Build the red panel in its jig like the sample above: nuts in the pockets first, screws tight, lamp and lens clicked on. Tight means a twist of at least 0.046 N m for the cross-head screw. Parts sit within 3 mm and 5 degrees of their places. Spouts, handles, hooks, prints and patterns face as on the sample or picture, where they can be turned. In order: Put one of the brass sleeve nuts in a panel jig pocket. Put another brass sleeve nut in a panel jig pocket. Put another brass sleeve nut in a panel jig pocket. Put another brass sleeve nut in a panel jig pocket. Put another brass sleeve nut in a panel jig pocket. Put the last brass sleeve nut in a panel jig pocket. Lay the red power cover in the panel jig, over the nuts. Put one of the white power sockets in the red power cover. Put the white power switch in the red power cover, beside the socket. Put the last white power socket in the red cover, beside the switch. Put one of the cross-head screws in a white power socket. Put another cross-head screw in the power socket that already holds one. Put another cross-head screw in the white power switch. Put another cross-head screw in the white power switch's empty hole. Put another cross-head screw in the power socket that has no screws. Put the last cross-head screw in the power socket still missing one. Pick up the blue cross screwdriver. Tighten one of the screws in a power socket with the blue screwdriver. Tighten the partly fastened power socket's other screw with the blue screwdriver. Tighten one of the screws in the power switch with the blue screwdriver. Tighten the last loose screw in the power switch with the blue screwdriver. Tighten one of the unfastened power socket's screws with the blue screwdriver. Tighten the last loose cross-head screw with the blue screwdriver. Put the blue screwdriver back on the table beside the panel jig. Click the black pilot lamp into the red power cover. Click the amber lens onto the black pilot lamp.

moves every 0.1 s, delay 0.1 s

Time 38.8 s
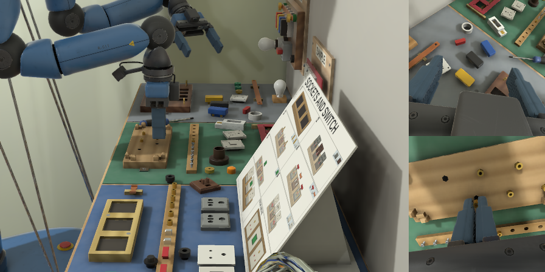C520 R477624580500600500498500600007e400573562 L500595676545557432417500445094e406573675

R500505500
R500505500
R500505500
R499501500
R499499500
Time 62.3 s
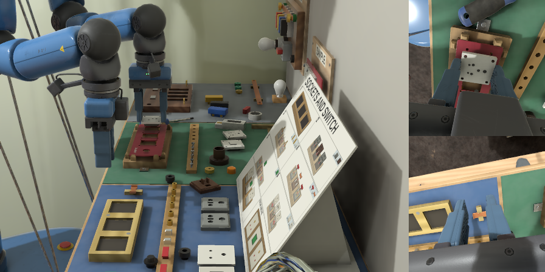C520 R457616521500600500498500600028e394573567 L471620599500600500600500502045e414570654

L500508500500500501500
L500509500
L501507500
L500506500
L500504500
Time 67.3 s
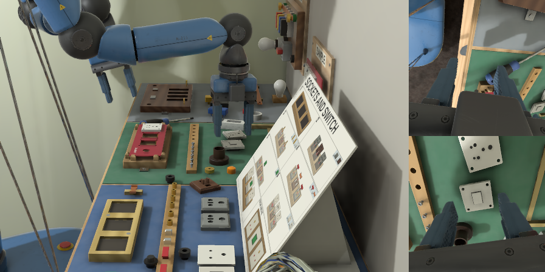C520 R518623582500600500598500518059e439564569 L450615628526597501597474502054e383570687

R500512500
R500508500
R500505500
R500503500
hold
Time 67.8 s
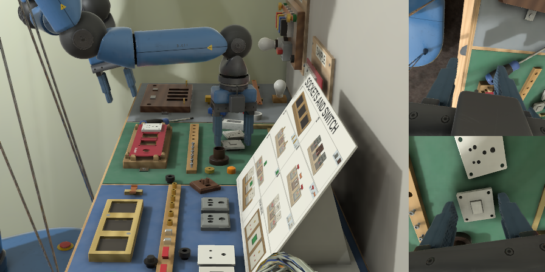C520 R518629583500600500598500519059e440564569 L450615628526597501597474502054e383570687

hold
R500499500500500500479
hold
hold
hold
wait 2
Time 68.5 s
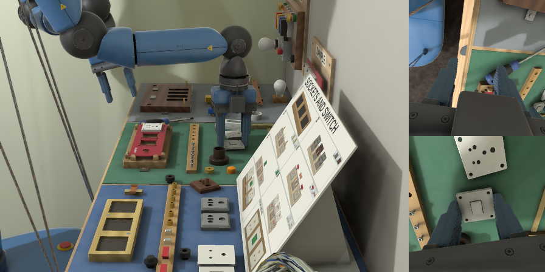C520 R518629583500600500598500519045e440564569 L450615628526597501597474502054e383570687

hold
hold
R500495500
R500489500
R499480500
R496474500
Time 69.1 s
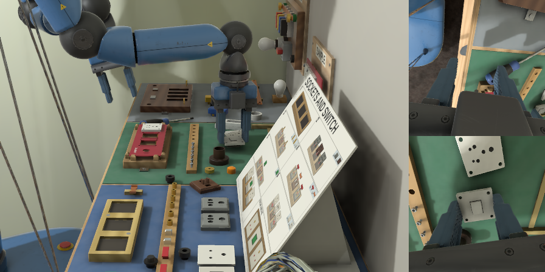C520 R518625583500600500598500519045e440564569 L450615628526597501597474502054e383570687

R481478502500502500500
R463488505500504501500
R452495506500505501500
R448498505500505500500
R447500505500505500500
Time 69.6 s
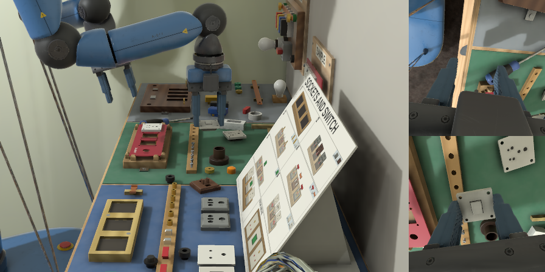C520 R502617584501600500599500513045e427569568 L450615628525597501597474502054e383570687

R447501506500506501500
R449501506500506501500
R452501505500505500500
R466505504500503500500
R482509502501502501500
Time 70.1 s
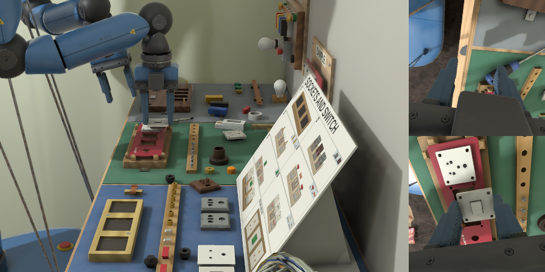C520 R474618587501600499600499503045e401573562 L450615628526597501597474502054e383570687

R494507501
R499502500
R500500500
hold
R500500500
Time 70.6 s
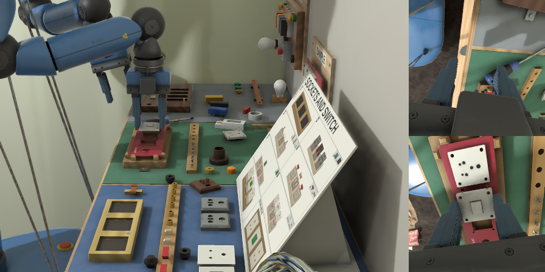C520 R471620587500600500600500502045e396573561 L450615628526597501597474502054e383570687

R500504500499500500500
R500507500499499500500
R500508500
R500507500
R500506500
